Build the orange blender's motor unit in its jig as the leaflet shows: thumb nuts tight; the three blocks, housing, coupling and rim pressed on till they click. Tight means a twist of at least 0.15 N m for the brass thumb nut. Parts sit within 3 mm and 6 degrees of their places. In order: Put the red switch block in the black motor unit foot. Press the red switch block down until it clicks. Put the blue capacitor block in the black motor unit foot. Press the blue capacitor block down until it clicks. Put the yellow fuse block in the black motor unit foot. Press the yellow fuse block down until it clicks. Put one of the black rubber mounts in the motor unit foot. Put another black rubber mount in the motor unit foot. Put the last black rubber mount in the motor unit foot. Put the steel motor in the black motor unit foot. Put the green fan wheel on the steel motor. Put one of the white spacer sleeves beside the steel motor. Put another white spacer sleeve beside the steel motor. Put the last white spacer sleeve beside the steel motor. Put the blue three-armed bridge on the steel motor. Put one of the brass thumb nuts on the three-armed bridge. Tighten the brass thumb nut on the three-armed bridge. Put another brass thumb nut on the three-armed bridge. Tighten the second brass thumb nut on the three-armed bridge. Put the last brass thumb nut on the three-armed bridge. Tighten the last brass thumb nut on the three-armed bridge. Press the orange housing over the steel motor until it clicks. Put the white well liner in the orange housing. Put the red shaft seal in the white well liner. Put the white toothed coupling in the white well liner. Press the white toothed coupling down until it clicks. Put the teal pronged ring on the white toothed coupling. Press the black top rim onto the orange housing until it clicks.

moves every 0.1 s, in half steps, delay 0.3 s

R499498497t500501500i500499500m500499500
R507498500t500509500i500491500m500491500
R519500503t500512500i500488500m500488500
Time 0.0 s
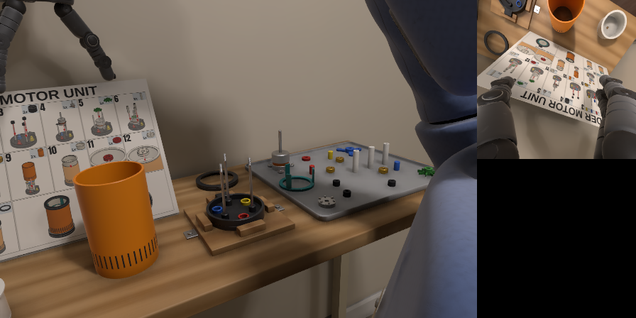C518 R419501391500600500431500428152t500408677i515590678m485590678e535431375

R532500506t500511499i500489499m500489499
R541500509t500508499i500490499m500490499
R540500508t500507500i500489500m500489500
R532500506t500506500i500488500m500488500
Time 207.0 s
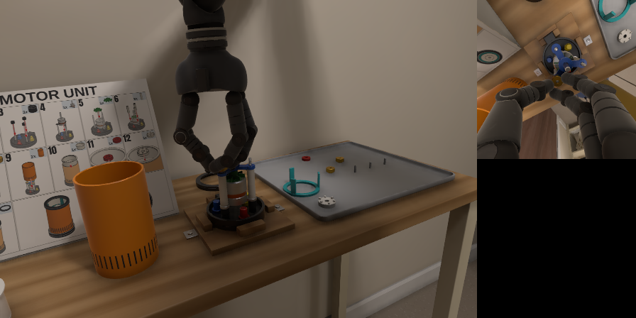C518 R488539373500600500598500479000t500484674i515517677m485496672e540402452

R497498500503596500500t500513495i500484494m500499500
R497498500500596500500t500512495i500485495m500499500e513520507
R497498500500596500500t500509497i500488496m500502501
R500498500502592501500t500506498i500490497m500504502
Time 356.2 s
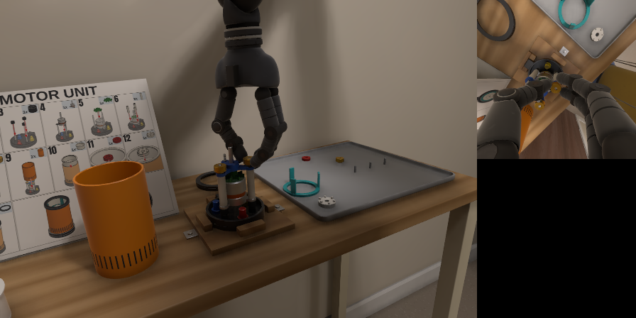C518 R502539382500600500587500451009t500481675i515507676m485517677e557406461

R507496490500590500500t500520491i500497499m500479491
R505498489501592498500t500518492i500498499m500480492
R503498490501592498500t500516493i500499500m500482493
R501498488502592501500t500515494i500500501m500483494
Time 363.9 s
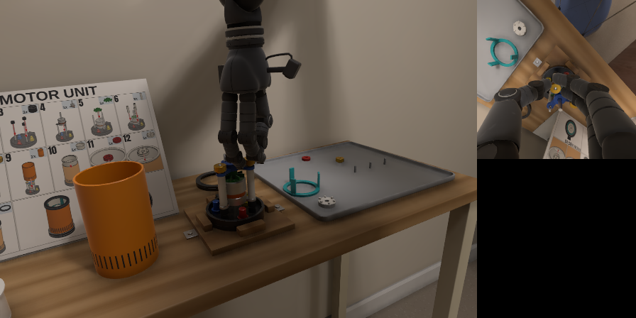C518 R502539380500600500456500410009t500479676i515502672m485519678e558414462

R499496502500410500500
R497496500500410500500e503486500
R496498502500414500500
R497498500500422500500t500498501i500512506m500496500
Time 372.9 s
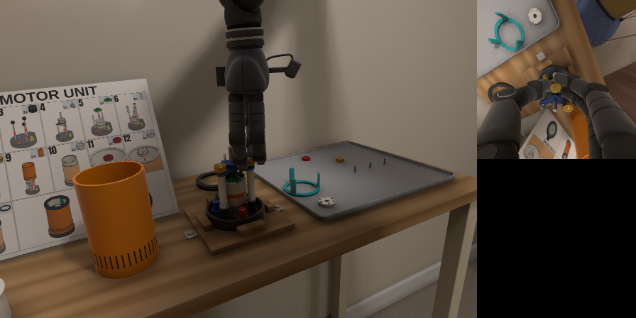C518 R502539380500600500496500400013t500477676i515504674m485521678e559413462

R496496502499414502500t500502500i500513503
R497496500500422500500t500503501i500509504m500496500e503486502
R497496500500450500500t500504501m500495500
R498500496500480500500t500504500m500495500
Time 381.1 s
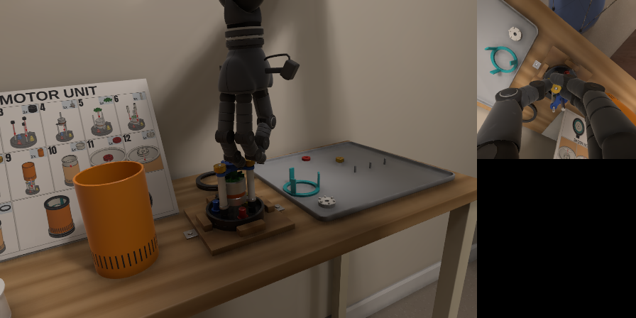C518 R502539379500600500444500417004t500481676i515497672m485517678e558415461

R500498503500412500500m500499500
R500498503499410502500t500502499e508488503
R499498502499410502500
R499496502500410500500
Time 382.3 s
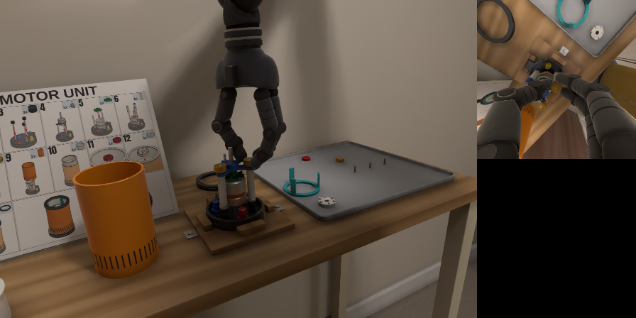C518 R502539382500600500586500449013t500479675i515510677m485518679e558408461

R503498492500578500500t500525487i500482491m500478490
R505498489501590498500t500523489i500491496m500477490
R504498488501592498500t500520491i500495498m500478491
R502498487500592500500t500519492i500496499m500479492e503510502
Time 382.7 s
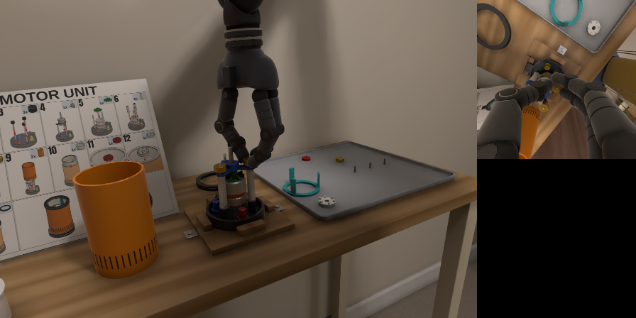C518 R502540382500600500579500439003t500483674i515500673m485516677e558408461

R502498487502592501500t500518493i500498499m500481493e502508501
R499498487500592500500t500516493i500499499m500483493
R498498489500588500500t500514494i500501500m500486495e506516505
R498500489500580500500t500510496m500490497
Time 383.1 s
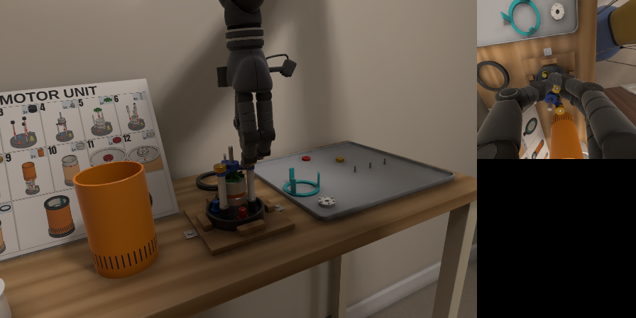C518 R502540381500600500515500401000t500483674i515494671m485516677e559412462

R497500490500552500500t500504499m500496499
R497498493500522500500t500499500m500501500
R499498494500498500500t500499500i500501500m500502500
R500500497500476500500t500498499i500503500m500503499
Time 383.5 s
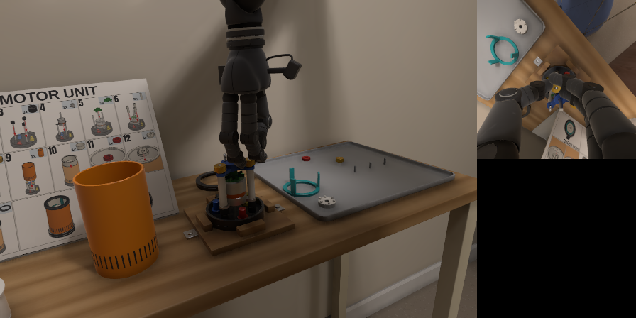C518 R502539380499600500458500409001t500482675i515495672m485516677e559414462

R500500500500448500500m500503500e505490504
R502498501500422500500m500501500
R502496501500412500500
R500498503500410500500t500501500m500499500e508488503
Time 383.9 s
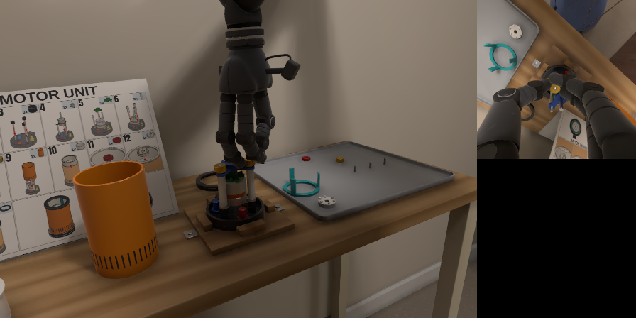C518 R502540379499600500452500412006t500478676i515496672m485518677e558415462

R500498503500410500500t500502500
R500498503500410500500
R498496503500410500500e504488501
R496496502500414500500
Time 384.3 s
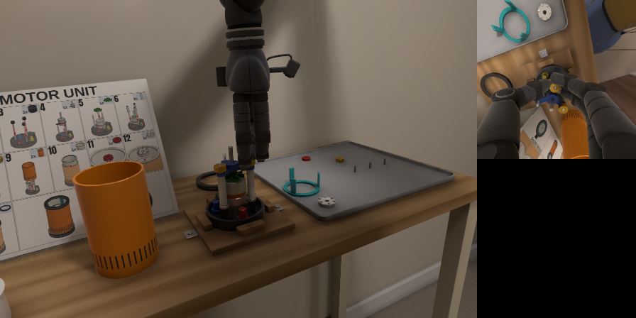C518 R502540380500600500514500401009t500477675i515498672m485519677e558412462

R496498499500422500500e498488499
R498498499500450500500
R498498499500478500500
hold
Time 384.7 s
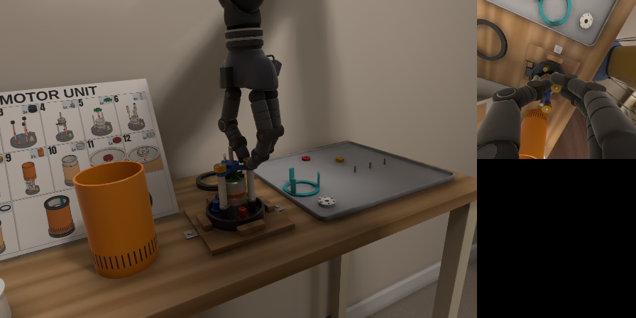C518 R502540382500600500568500427007t500479675i515498672m485518677e558409461

Rt500499500
hold
hold
R497500493
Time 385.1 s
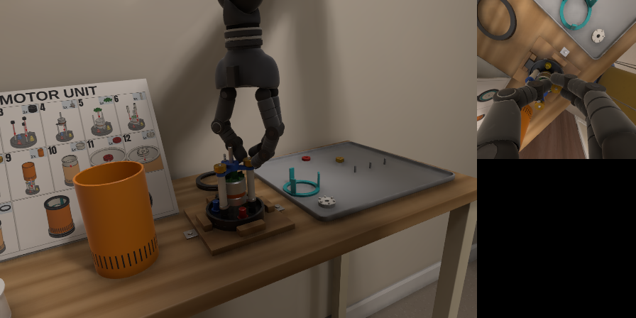C518 R502539382500600500588500452006t500479675i515498672m485518677e558407461

Rt500499502i500517506m500502501
Rt500500502
Rt500501502
R497502493t500499501
Rt500509497i500491498m500491497
Rt500520490i500481492m500481492
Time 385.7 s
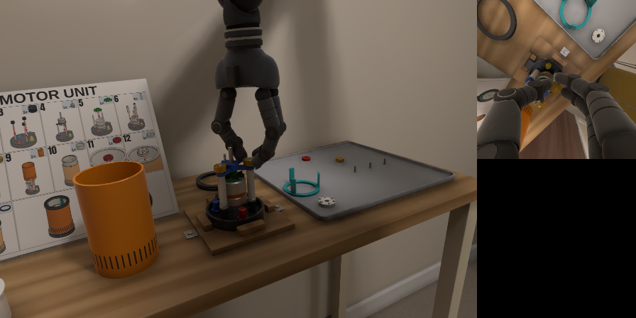C518 R502539382500600500588500452012t500480675i515509676m485519678e557407461

R499502492500502500500t500529484i500475488m500475489
R500500493500512500500t500526486i500483491m500477490
R503498492500526500500t500523488i500492496m500476490
R504498491500554500500t500522490i500495499m500477491e508512503
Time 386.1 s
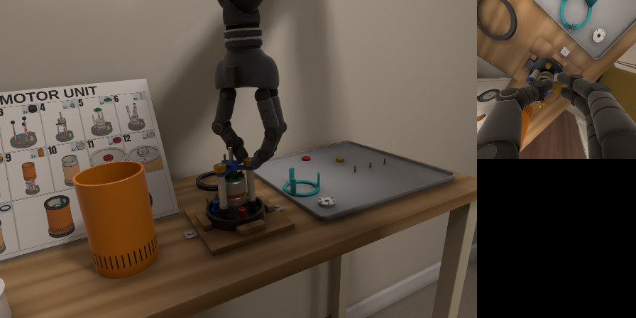C518 R501540382500600500588500452006t500483675i515506675m485518677e557407461

R504500488500580500500t500521490i500496499m500478491
R504500488500590500500t500520491i500497499e509518504
R502500487500592500500t500519492i500498499m500480492
R501500486500594500500t500517493i500499500m500482493
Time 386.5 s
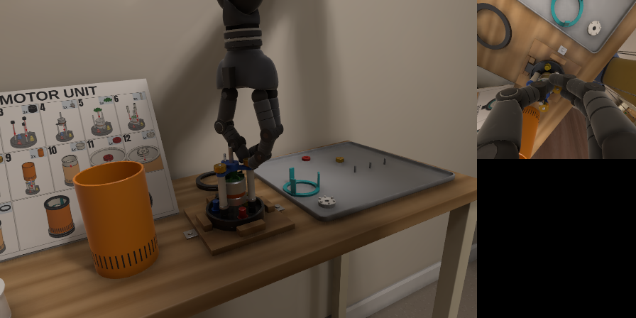C518 R501540382500600500579500439000t500485674i515496670m485518677e557408461

R501500486500594500500t500516493i500501500m500483494e505518504
R498500486500592500500t500515493i500501500m500485494e502512501
R495500486500588500500t500514494i500502501m500486495
R495500486500580500500t500510496m500490497
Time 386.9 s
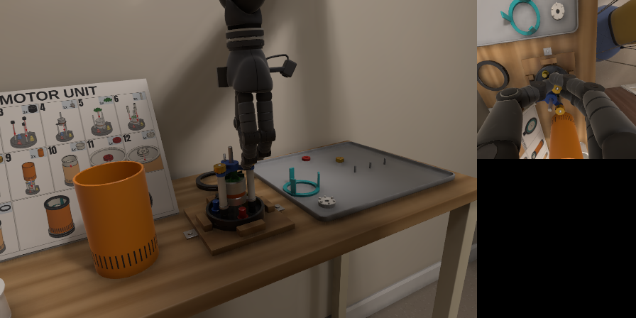C518 R502540381500600500515500401000t500484675i515496671m485517677e559412462

R495500489500552500500t500504499i500500501m500496499
R496500492500522500500t500500499i500500499m500501500
R497500493500498500500t500499499i500501499m500502500
R498500496500478500500t500500499i500502500m500503500
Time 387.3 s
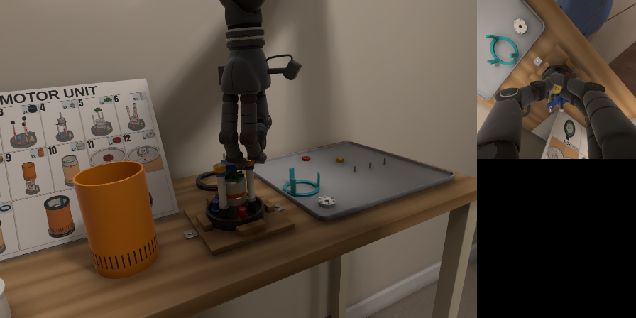C518 R502540380500600500452500412002t500483675i515498672m485517677e558415462

R500500500500450500500e506490505
R502498501500424500500i500502500
R502498501500412500500t500503499i500501500m500499500
R499498502500410500500
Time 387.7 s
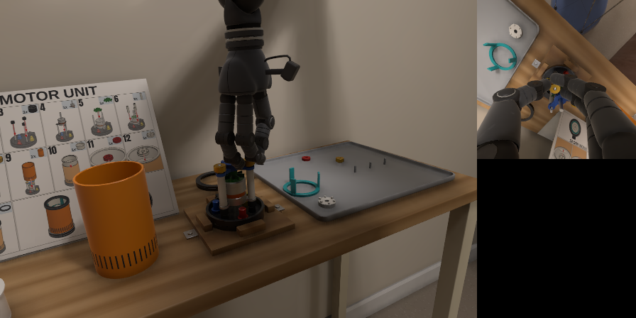C518 R502540379500600500449500414007t500479675i515498671m485518677e558415461

R499498502500410500500t500504499e505484504
R499498502500410500500
R497498500500410500500
R497500500498414499500t500503499e504488501
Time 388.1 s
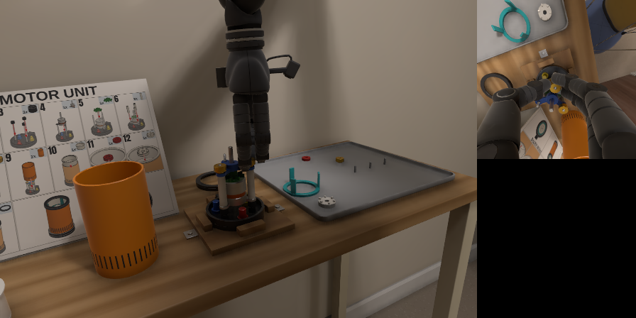C518 R502540380500600500514500401009t500478675i515500672m485519677e558413461

R497496500500422500500t500498501i500515506m500498501
R498496499500450500500t500497501m500497500
R498496496499480502500i500509505m500501500
R499498494500504500500t500510497i500493498m500492497
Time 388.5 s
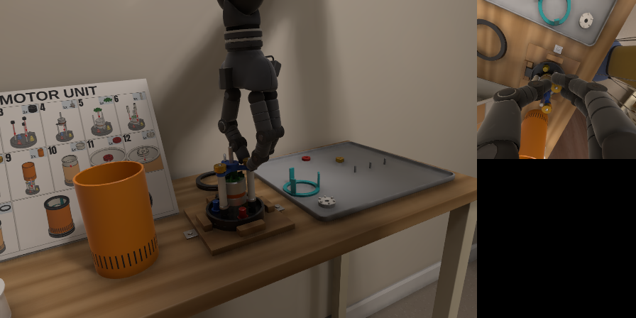C518 R502540382500600500573500432007t500480675i515500672m485519677e557409461

R497498493500524500500t500523490i500480492m500483493
R499498492500554500500t500531484i500475487m500476489e509510504
R503498492500580500500t500525487i500484492m500478490
R504496491500590500500t500522489i500493497m500477490
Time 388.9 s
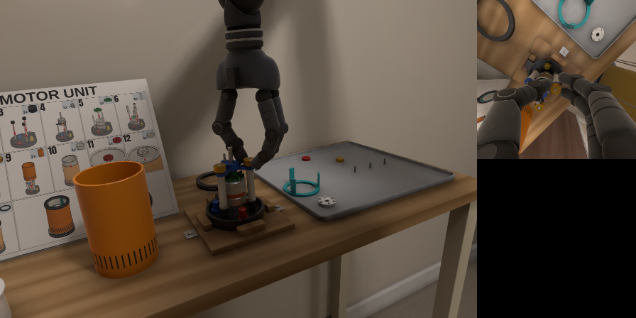C518 R502540382500600500586500449012t500479675i515511677m485518677e557408461

R505496489502592501500t500519492i500497500m500479492e505516504
R505496489503594500500t500515494i500501502m500481493
R504498488501594498500t500512495i500503502m500486495
R504500488500592500500t500509496i500508504m500492497e506514505
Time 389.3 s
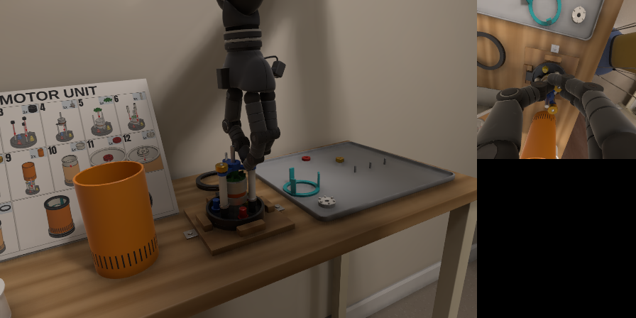C518 R501540381500600499549500413000t500486673i515492669m485516677e558411462

R502500487500588500500t500506498i500512506m500494498
R499500487500580500500t500504498i500508504m500495498
R496502492500554500500t500502499i500499500m500496499
R497502498501526498500t500501499i500493496m500498499
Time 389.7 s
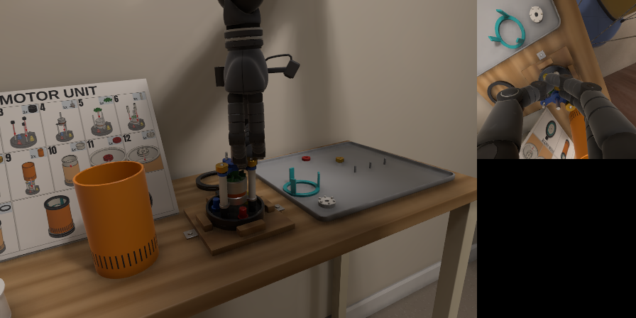C518 R502540380500600500481500402000t500484674i515491669m485517677e558413462

R498500499501500498500t500500499i500495496m500500499
R500498497500478500500t500500499i500499498m500502500
R501498498500448500500t500500499i500501499m500503500e505490504
R502496501500424500500m500502500
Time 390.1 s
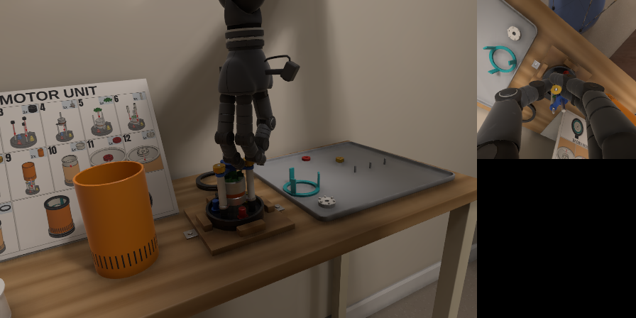C518 R502540379500600500445500417003t500481676i515495672m485518678e558415461

R499496502500412500500i500501500m500499500
R499496502500410500500t500502499
R499498502499410502500t500503499e506482502
R496498502499410502500
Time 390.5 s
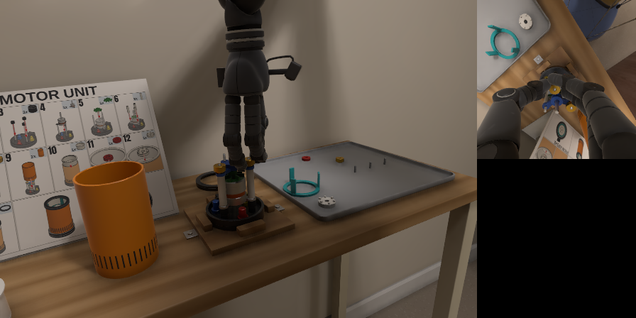C518 R502540380500600500479500402007t500478675i515494669m485520677e558414461

R496496502500410500500t500504498
R497496500500414500500e503490500
R497498500500422500500t500504499
R498498499500450500500t500503499
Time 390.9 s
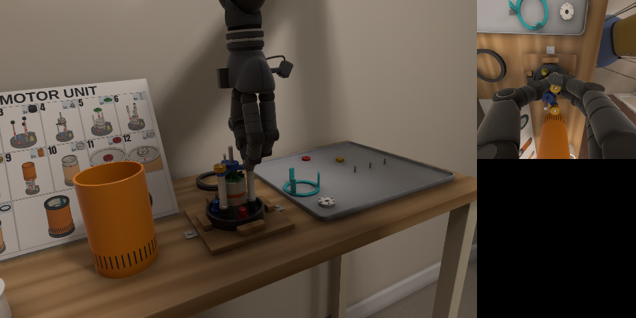C518 R502540381499600500547500412006t500478675i515495670m485518677e558410461

R498496496500478500500
Rt500501500
hold
hold
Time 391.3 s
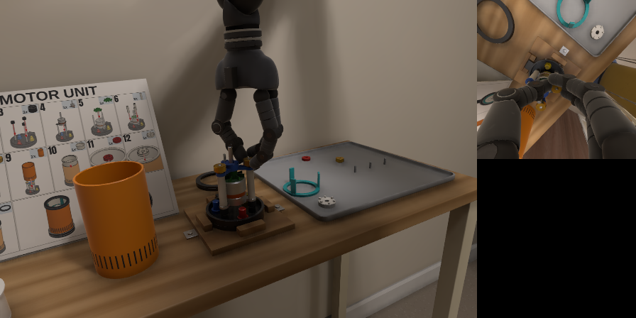C518 R501540382500600500586500449003t500481674i515495670m485519677e558408461

R497500493500510500500t500494501i500516504m500504500
R496500492500520500500t500491502i500523506m500505500
R496500492500532500500t500489503i500523507m500505501
R493502493500544500500t500488503i500515504m500502500
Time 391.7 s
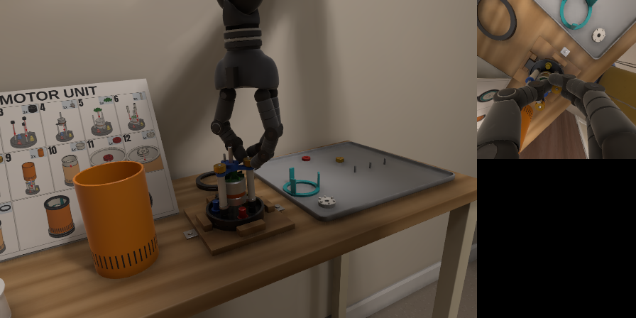C518 R501540382500600500587500451003t500481674i515495670m485519678e557408461

R492504494500548500500t500488503i500508502m500501500
R491504496500544500500t500488503i500505501e502508501
R494502495500536500500t500491502i500503501
R496500495500526500500t500500501
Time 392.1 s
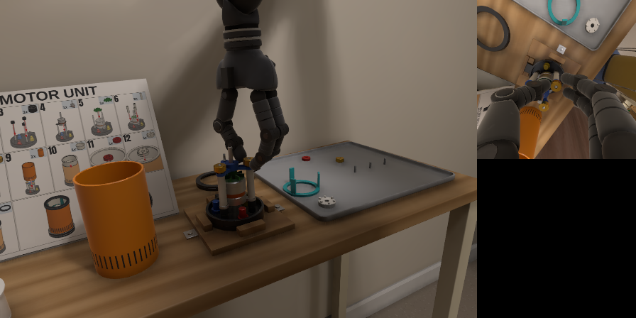C518 R501540381500600500574500432022t500477675i515518677m485524678e557410461

Rt500507499
R501496498500504500500t500509499
Rt500507499
hold
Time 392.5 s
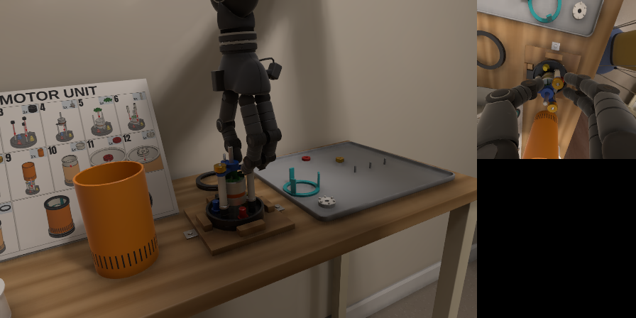C518 R499541381500600500553500415036t500465678i515523678m485524678e556411461

hold
hold
R500496500t500501500
R500496503t500505500i500496500m500497500
Rt500505500m500496500
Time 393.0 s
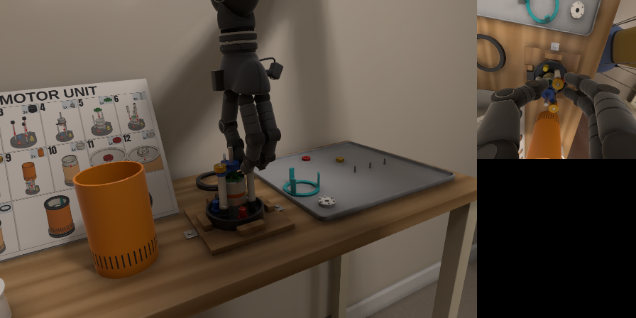C518 R500541381500600500551500414027t500474677i515523678m485524678e556411461

R501498498t500505500i500495500m500496500
Rt500505500i500495500m500496500
Rt500505500i500495500m500496500
Rt500505500i500501500m500496500
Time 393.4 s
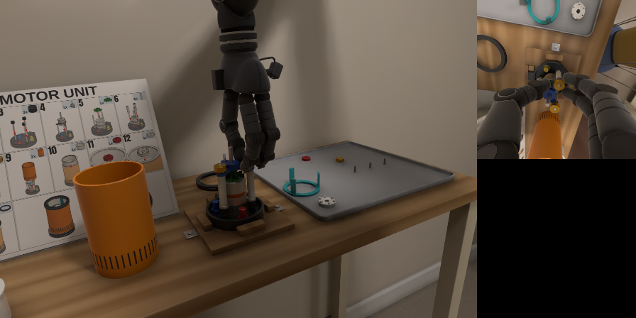C518 R500540382500600500551500414020t500478677i515520678m485521678e557411461

Rt500505500m500496500
Rt500501500m500496500
Rt500499500m500499501
Rt500511495i500490497m500493497
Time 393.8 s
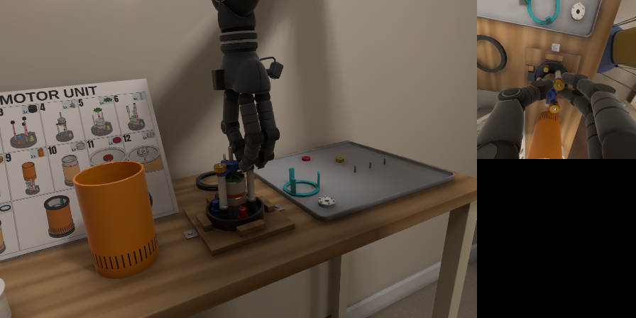C518 R500540382500600500551500414012t500484677i515519679m485517678e557411461

Rt500521490i500483494m500485494
Rt500521490i500483494m500485493
R501498496500504500500t500520490i500484494
R502496497500524500500t500520490
R502496497500544500500t500522489i500482493m500486494
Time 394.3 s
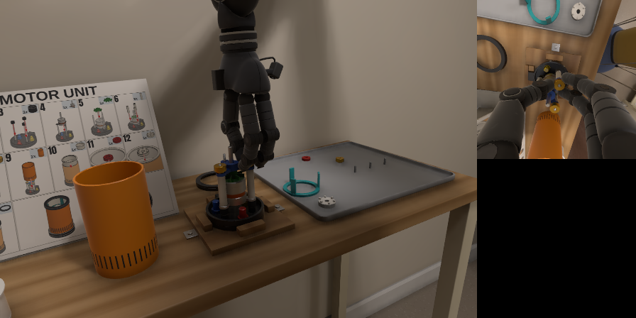C518 R500541382500600500551500414008t500486676i515518678m485514677e557411461

R502498497502552501500t500524487i500479491m500487494
R502498497502550501500t500527485i500477490m500485493e509508504
R502498497500532500500
Ri500480491m500482492
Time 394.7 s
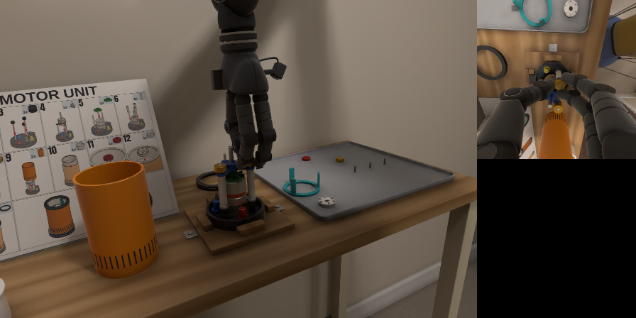C518 R500541382500600499536499407005t500487676i515518678m485511676e558412462

Rm500481492
hold
hold
Rt500514494i500490496m500490496
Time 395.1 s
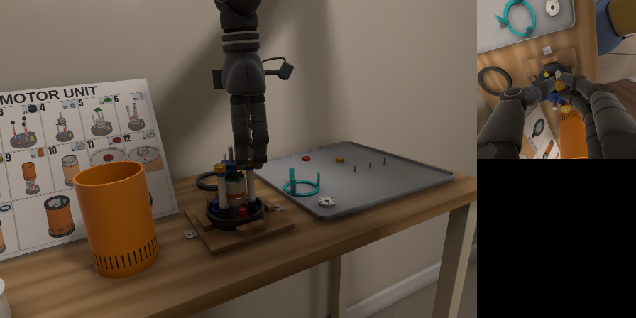C518 R500541382500600499513500401005t500487676i515515677m485513676e559413462

Rt500499500i500499500m500499500
Rt500499500i500501500m500501500
R500498497501502498500t500498500i500503500m500503500
Rt500497500i500504500m500504500
Rt500492500i500507500m500508501
Rt500491500i500507500m500509501
Rt500494500i500507500
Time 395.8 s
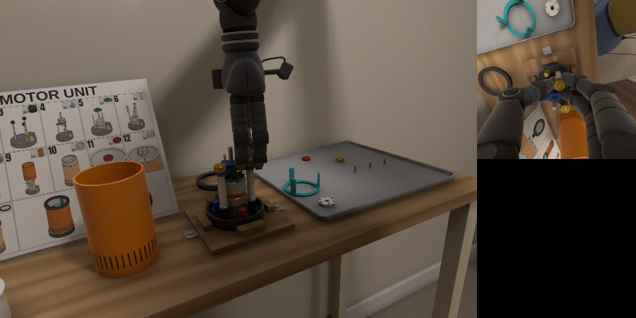C518 R500541382500600500512500401011t500484676i515518678m485516677e559413462

Ri500501500m500502500
hold
Rm500499500
hold
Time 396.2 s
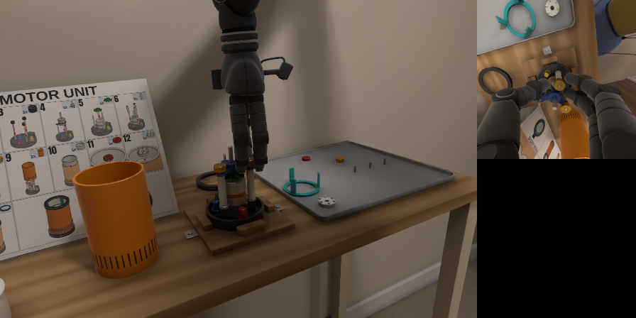C518 R500541382500600500512500401027t500476676i515526678m485524678e559413462

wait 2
R498498496500490500500
R498496496500478500500
R500496497500468500500
R500498497500458500500
R498498496500454500500e500492500
